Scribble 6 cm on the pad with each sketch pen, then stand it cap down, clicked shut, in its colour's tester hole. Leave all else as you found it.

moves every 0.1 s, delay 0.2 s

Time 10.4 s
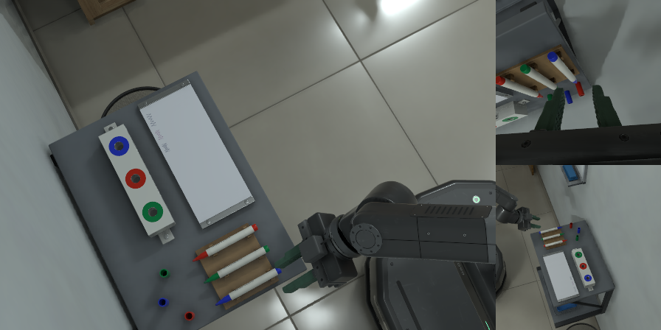C576 R512774270438569463533480408031e613665275

R496503502508493501500
hold
hold
hold
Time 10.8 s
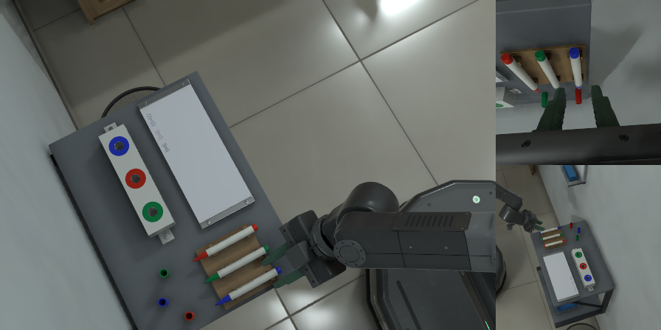C576 R508776272441574467549500413031e608667275

hold
hold
R502499500
hold
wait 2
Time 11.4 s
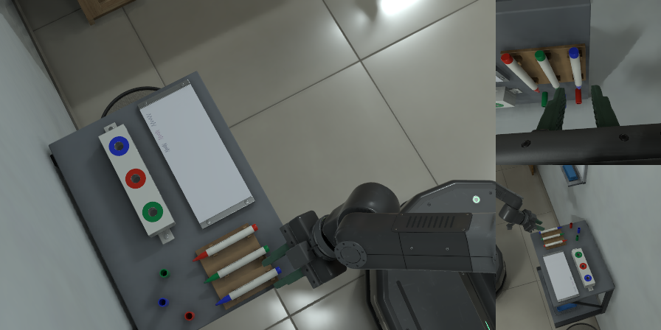C576 R509776272441574467549500413031e608667275

R497508498
R493518496
R490524495
R489524494500500501500
R490520494
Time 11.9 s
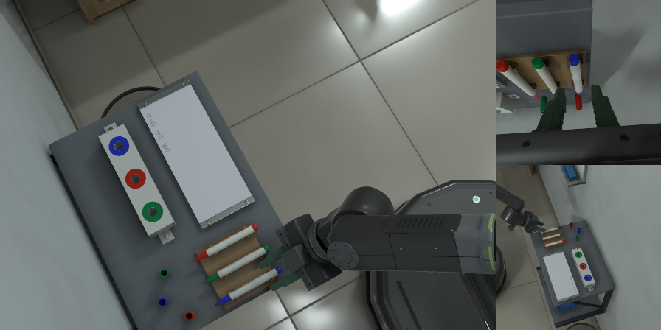C576 R506783271441574467548500413031e601669275

R492514495
R496507497
hold
hold
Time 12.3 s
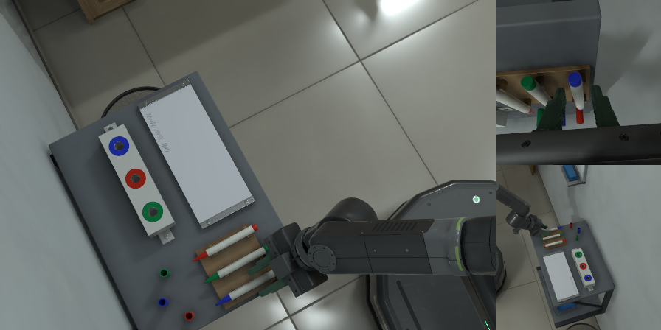C576 R502790269441574467548500413031e594672275

R501499500500500500469
hold
hold
hold
hold
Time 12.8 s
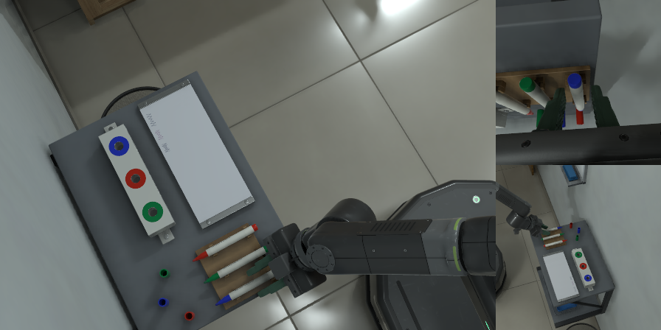C576 R502790269441574467548500413027e594672275

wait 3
R500491500
R500481501499501500500
R498473505493509497500
R494471511487518494500
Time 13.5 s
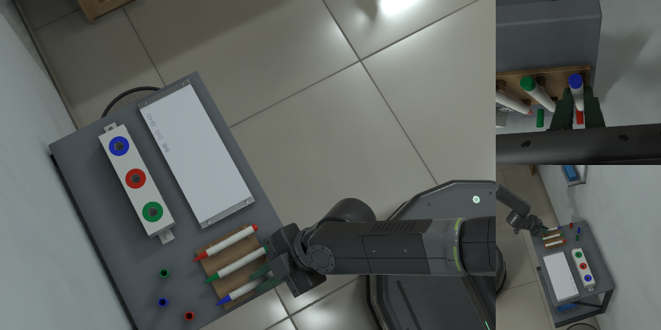C576 R502787269441574467548500412011e597671275

R489477518481526491500
R486485523476532489500
R486489524474534489500
R486489524474535489500
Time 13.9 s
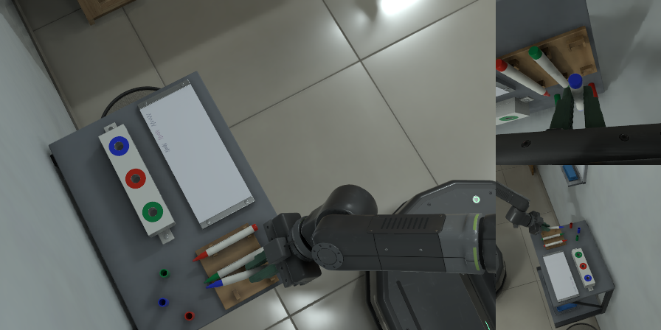C576 R499777273439573469525480405011e601669275

R486490524473535490500
R486491523473534490500
R486492524472534490500
R486492524472534491500
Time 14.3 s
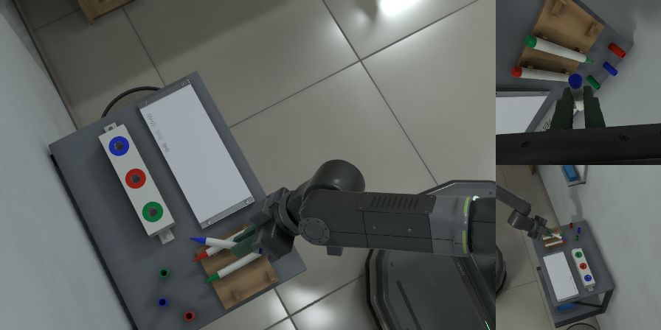C576 R492773284436572472471444422011e598670278

R487493524472534492500
R487494523472534492500
R486496524472534492500
R486496524472534492500
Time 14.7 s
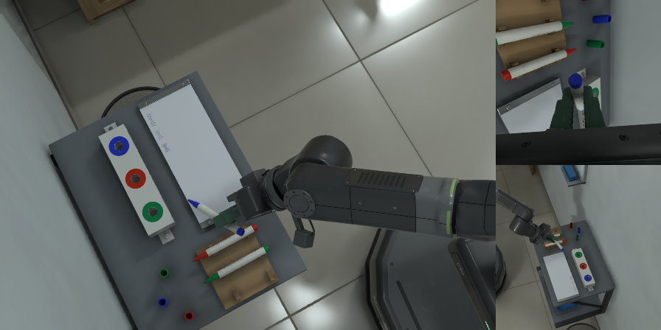C576 R485770296433570476431429484011e594673283

R487496524471534493500
R487497523471534494500
R486498524470533494500
R486500523470533494500
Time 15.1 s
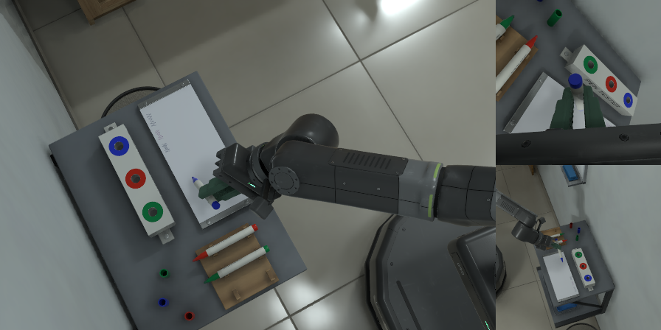C576 R479769305431570480430442542011e591675285

R487501522472531495500
R489500520475528496500
R492499515480522498500
R495500510486515499500
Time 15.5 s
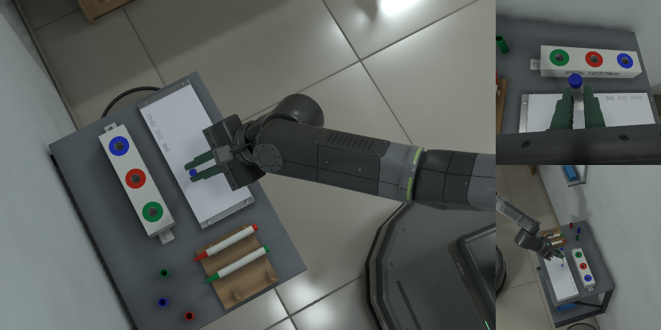C576 R473769316429568484459478589011e586678289

R498499505493508499500
hold
hold
hold
